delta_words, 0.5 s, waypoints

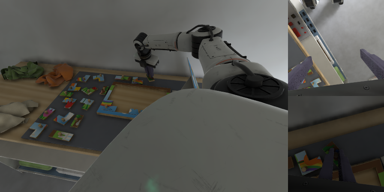R 41 498 702, 20 93 30, 83 0 -55, 12. L -351 271 41, 0 100 0, -51 0 -86, 128. Base. Head -60 44. Camera 572, 0 70 72, 100 0 0

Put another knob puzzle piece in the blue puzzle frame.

R left 50 up 9 near 47 ccw 38 close 12 L right 0 B500500500
